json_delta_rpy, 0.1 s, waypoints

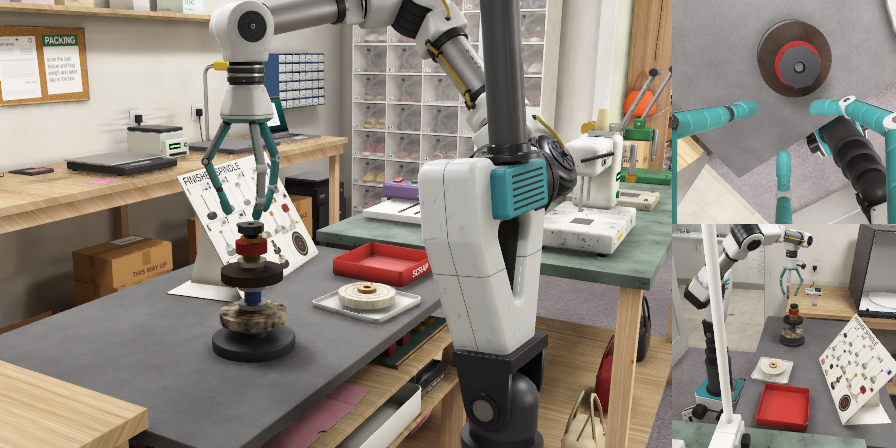R 427 90 267, 0 0 -100, -85 -53 0, 58, tips 0 -36 200, 31 17 199, -31 17 199. Base. Camera -404 931 519, 60 -77 -23, -79 -61 0

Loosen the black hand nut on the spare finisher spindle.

{"arm": {"position": {"x": 32.2, "y": -31.3, "z": -3.1}, "rotation": {"roll": 0.1, "pitch": -0.6, "yaw": -55.5}, "thumb": {"thumb_x": 0.0, "thumb_y": 0.0, "thumb_z": 0.1}, "index": {"index_x": 0.4, "index_y": 0.1, "index_z": 0.1}, "middle": {"middle_x": -0.4, "middle_y": 0.1, "middle_z": 0.1}}}
